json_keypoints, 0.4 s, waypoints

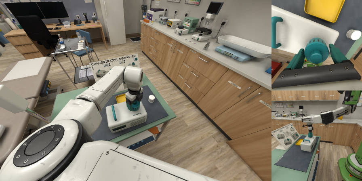R 797 12 174, 0 0 -100, 37 -93 0, 80. Camera 512 158 654, 59 -32 -74, -47 -88 0
{"arm": {"points": [796.8, 12.2, 293.7, 778.6, 58.9, 173.8, 815.3, -34.0, 173.6]}}

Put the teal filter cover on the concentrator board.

{"arm": {"points": [796.4, 11.9, 293.7, 787.5, 35.4, 173.8, 805.8, -10.8, 173.7]}}
